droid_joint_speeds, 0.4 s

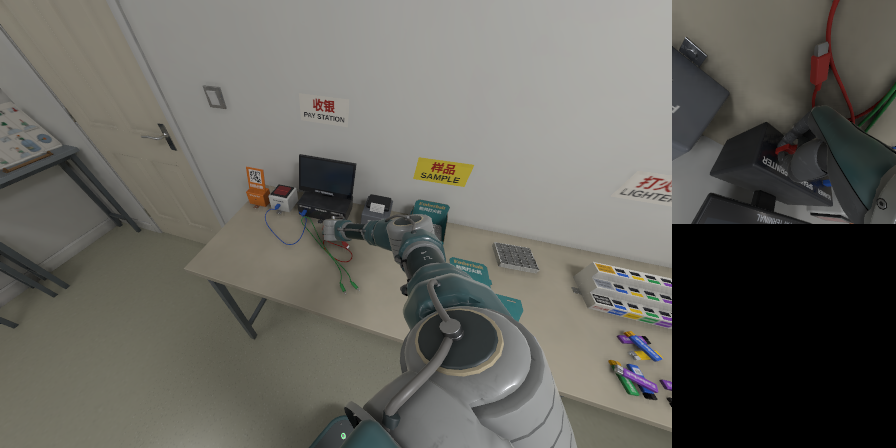R joints 48 48 -79 51 19 -35 -81, 635 -543 866, 69 -71 -10, 2 15 -99, 0, tips 11 45 121, 15 61 127, 6 46 64, -10 43 56, -22 42 51. Torso joints 824. Base. Head -42 45. Camera 109 -54 1549, 52 -48 -70, -68 -74 0

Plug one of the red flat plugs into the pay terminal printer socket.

[0.07, 0.01, -0.17, 0.20, -0.05, -0.28, 0.06, 0.99, -0.007, -0.038, 0.030, -0.010, 0.039, 0.038, 0.000, 0.000, 0.000, 0.000, 0.000, 0.000, 0.000, 0.000, 0.000, -0.002, 0.001, -0.001, -0.003, 0.00, 0.00]
